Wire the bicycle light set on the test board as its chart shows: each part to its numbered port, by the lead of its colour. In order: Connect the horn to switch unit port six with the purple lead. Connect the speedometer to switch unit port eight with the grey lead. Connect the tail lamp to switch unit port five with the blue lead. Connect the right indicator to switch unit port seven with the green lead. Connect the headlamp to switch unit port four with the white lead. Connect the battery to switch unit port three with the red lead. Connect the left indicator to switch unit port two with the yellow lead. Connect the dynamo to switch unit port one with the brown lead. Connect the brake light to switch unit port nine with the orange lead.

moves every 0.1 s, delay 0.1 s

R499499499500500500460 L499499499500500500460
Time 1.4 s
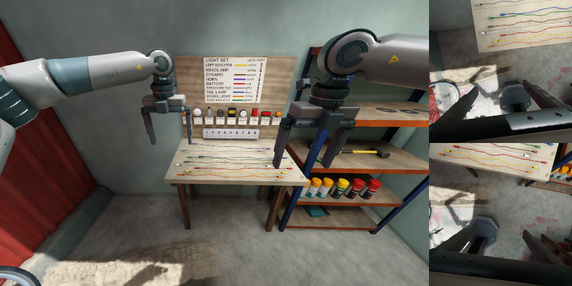C531 R562566327500600500600500501128e638513290 L461571366500600500600500501128e394517315

R498500501501501500460 L498499499501499500460
R496500504502502499460 L496500500502498500460
R490503514504505498460 L490501504505495501500
R482505527508509497460 L482503508508491503500
R474507539512513496475 L473504512512487504500
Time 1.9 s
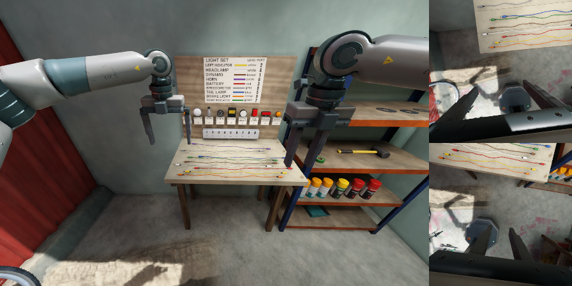C531 R561567330501600502600499498034e636513292 L459571367499600503600501504113e393517314

R469507548515516495500e462485528 L466504514514484505460
R468506552517517494500e457483529 L461502514516483506460
R468505553518518494500e453482528 L459500513517482506463
R470503552518519494500e452484528 L457498512517481506500
R471501551518519495500e450486526 L455496510517481506500
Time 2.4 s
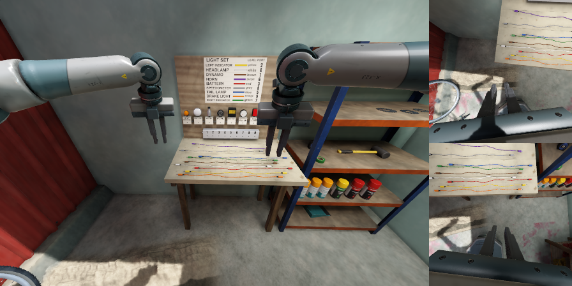C531 R550570349511597520597494475023e623507301 L446573372489597521596505527022e386516309

R473499549518519495500e448487525 L454495508517481506500
R474498547519519494500 L453493506517481506500
R476496545519518494500 L453491504517481506500
R477495541518518494500 L453490502517482506500
R481494534516515495500 L459490500515485506500
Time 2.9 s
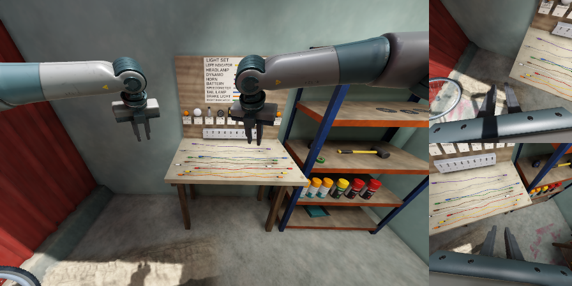C531 R539570368526589538587496450023e602502311 L427571376474589538586503552022e377515301

R485494525512512496500 L468491499511488505500e490498489
R491496516509508498500 L481494498507492503500
L491496498
R500498503
hold
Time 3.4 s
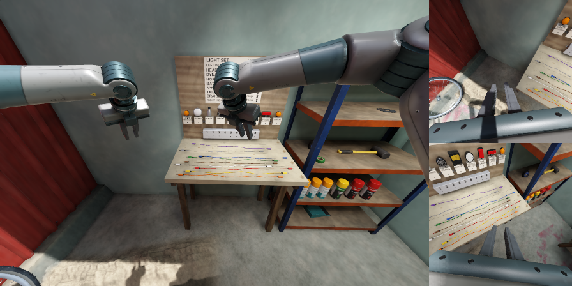C531 R534569377536582545579500438023e589500315 L417569376464582544578500563022e372515296

hold
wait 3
R502499498 L502498498
hold
hold
hold
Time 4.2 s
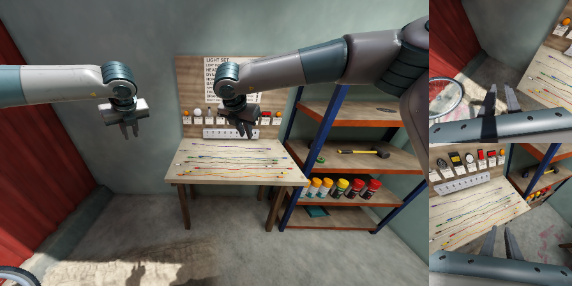C531 R534568377535582545579500438023e589500315 L417569376464582544578500563022e372515296

hold
B502497500
B509491499
B517482499
B526473499
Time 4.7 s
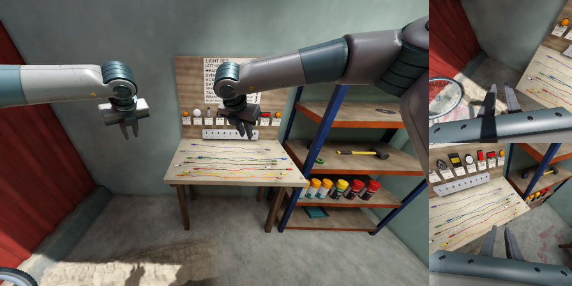C530 R535568377536581546579500438023e589500316 L418568376464582545578499563022e373515297

B533465498
B538460497
B541456497
B544454498
B544453498
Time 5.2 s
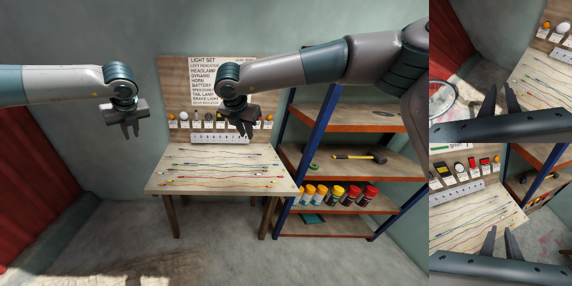C531 R535569377535582545579500438023e587500313 L417569376464582544578500563022e370515294

B543455497
B540458497
L501498498 B535463498
R500498497 B528470499
B521478499
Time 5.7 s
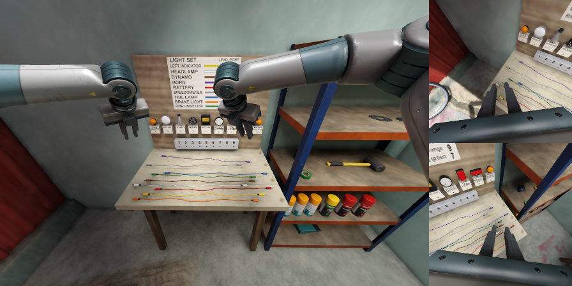C531 R534569376535582545579500438023e586500312 L417569375464582544578500563022e369515293

B512487499
B506495499
B508500500
B517501500
B528500500
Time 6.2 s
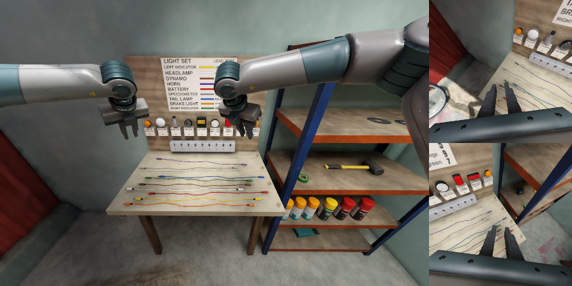C530 R534568377535582546579501438023e589500315 L417568376464582545578500563022e372515297

B538500500
B544500501
B547500501
R500497496500500500500 B546500501
B543500500
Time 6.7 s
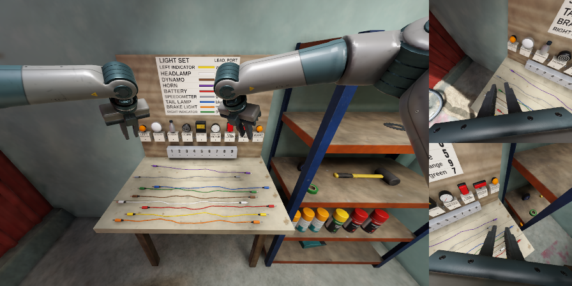C531 R535569377535582545579500438023e589500312 L417569376464582544578500563022e372515293

B536500500
B528500500
B518500500
hold
hold
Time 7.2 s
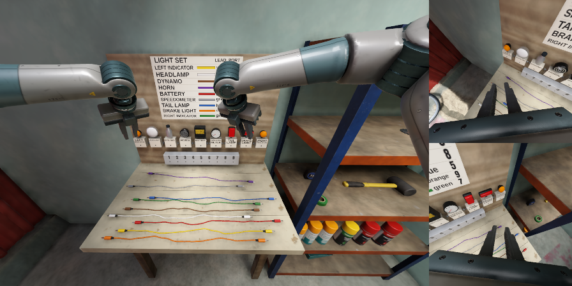C531 R535569376535582545579500438023e589499313 L417569375464582544578500563022e372514294

B500500500
R501501499 L501500499
R501508503e498510503 L501508503e502508504
R501515503e499516502 L501515503e502515503
R501520499e499523501 L501520499e501522502
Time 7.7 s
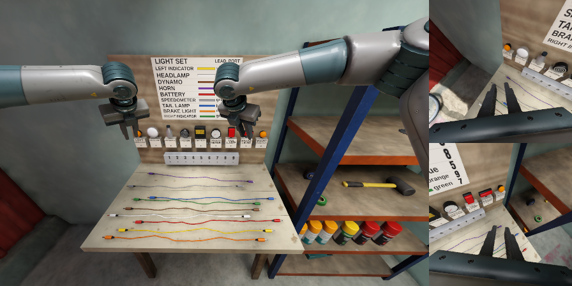C531 R535569377535582545579500438023e589500315 L417569376464582544578500563022e372514296

R501526497e499528502 L501525497e501527502
R501531497e499531503 L501530497e501530502
R501533498e499533503 L501532499e501532503
R501532500e499533502 L501531500e501532503
R501529500e499532502 L501529499e501531502
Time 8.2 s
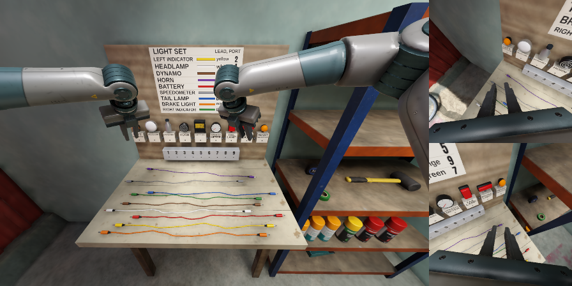C531 R535570377535582545579500438023e589499316 L417570376464582544578500563022e372514297

R501528499e499531502 L501528498e501530502
R501526498e499529501 L501526498e501528502
R501526498e499529501 L501526499e501528502
R501527499e499530501 L501527499e502529502
R501529499e499531502 L501528499e502530502
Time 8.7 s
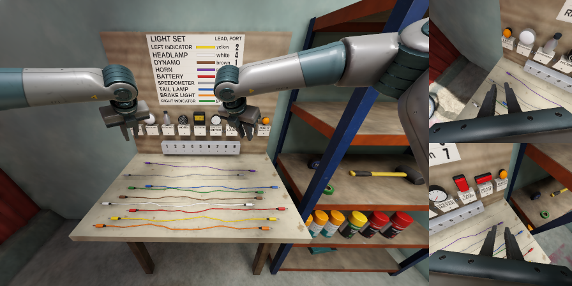C531 R535570377535582545579500438023e589499316 L417570376464582544578500563022e372514297

R501528499e499531502 L501528499e501530502
R501526499e499530501 L501526499e501529502
R501526499e499530501 L501526499e501529502
R501527499e499530501 L501526499e501529502
R501527499e499530501 L501526499e501529502
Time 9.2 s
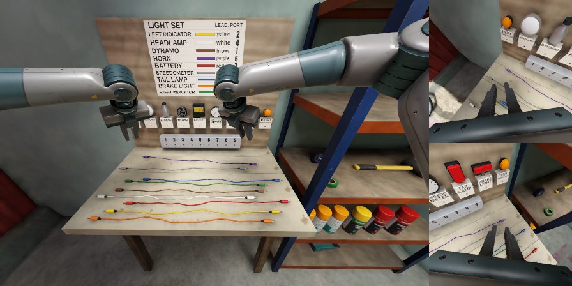C531 R535570377535582545579500438023e589499316 L417570376464582544578500563022e372514297

R501523499e499528500 L501522499e502527501
R501517499e499523500 L501516499e502522501
hold
hold
hold
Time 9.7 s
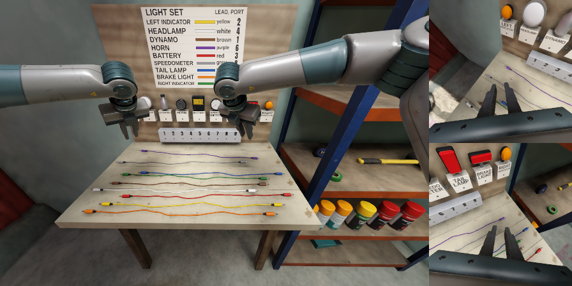C531 R535568377536582545579500438023e589500315 L417568376464582544578500563022e372515297

hold
L500501499
R503501501500502500500 L498502502500498500500
R507502504500506500500 L495503507500494500500
R514506510500512500500 L490507516501488500500
R521509515500518500500 L486511524501482500500
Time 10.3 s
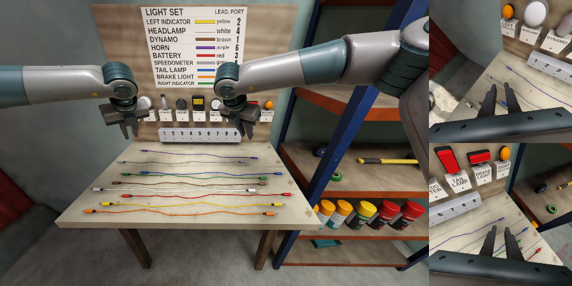C531 R535569377536582544577500437023e589500316 L417569377463582544576500565022e373515297

R525512519500522500500 L483514530502478499500
R526512520500525500500 L482516532502475499500
R525513519501526500500 L483516531503475499500
R523512517501526500500 L484519531502474500500
R521512516501526500500 L486525533502474500500
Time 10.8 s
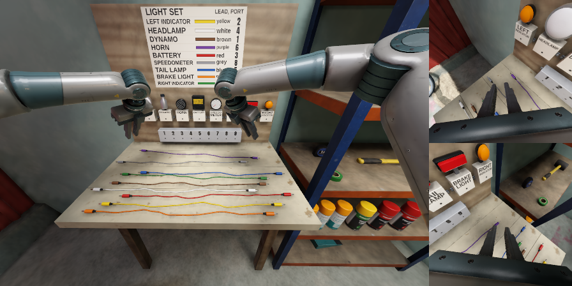C531 R544573385547582532556500417023e584505320 L410574388453582533555498584022e381518306

R519513515501526499500 L488533537502474500500
R517516515500526499500 L490542539503475500500
R514521514500526499500 L492546540503476500500
R512529513501526500500 L495546535503481500500
R509536512501525500500 L498542529502487500500
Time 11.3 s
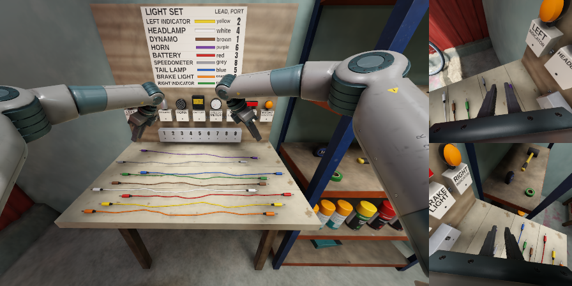C531 R551579391556582513523499403023e576513325 L405588402445582516522496597022e396527320

R507541510501523500500 L500532520
R504542509501520500500 L500522512
R502539506501514500500 L500512506
R501533502 L501506502501500500500
R501523500
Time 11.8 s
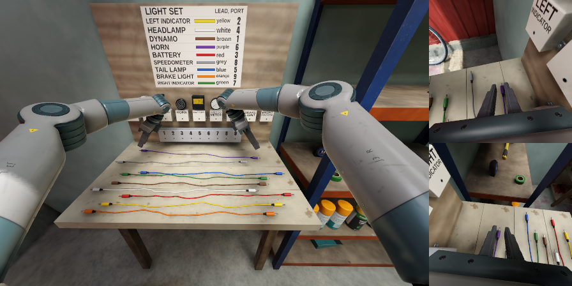C531 R553595395557582495492500400023e567527331 L404601411444582510510495599022e406537326

R501514499
hold
R501502499500500500500
hold
hold
